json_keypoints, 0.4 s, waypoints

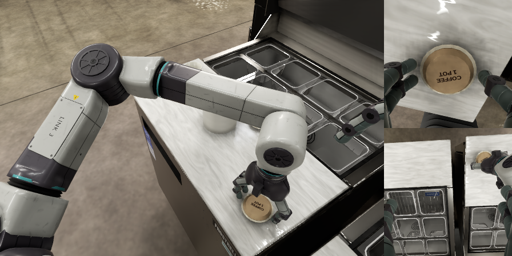R 581 -19 366, 0 0 -100, 0 100 0, 126, tips 0 -75 146, 12 74 147, -12 74 147. L 567 137 37, -1 2 -100, 23 -97 -2, 77, tips 0 47 145, 12 -46 146, -12 -47 147. Camera 320 -30 599, 31 61 -73, 86 -51 -5
{"right": {"points": [580.9, -19.1, 486.2, 580.6, -92.5, 366.4, 580.7, 53.6, 366.0], "thumb": [0.0, -74.9, 145.6], "index": [11.5, 73.6, 146.7], "middle": [-11.5, 73.6, 146.7]}, "left": {"points": [567.9, 134.4, 156.7, 577.8, 90.0, 35.7, 555.6, 184.0, 37.9], "thumb": [0.0, 47.3, 145.4], "index": [11.5, -46.4, 146.5], "middle": [-11.5, -46.6, 146.5]}}

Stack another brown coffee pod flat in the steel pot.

{"right": {"points": [580.2, -19.4, 486.1, 580.0, -92.6, 366.2, 580.1, 53.5, 366.0]}, "left": {"points": [567.6, 134.6, 146.6, 574.3, 104.1, 25.9, 558.8, 169.8, 27.4], "thumb": [0.0, 37.8, 145.4], "index": [11.5, -36.3, 146.5], "middle": [-11.5, -37.4, 146.6]}}
